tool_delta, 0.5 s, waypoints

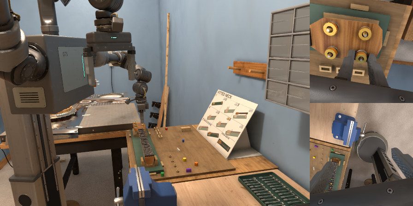R -118 74 617, 0 100 0, -78 0 -62, 110. L -98 436 1348, 0 100 0, -8 0 100, 26. Base. Camera 1417, -1 23 97, 100 4 0

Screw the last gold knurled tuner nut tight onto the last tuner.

R500500500 L499500500500500499474 B500500500
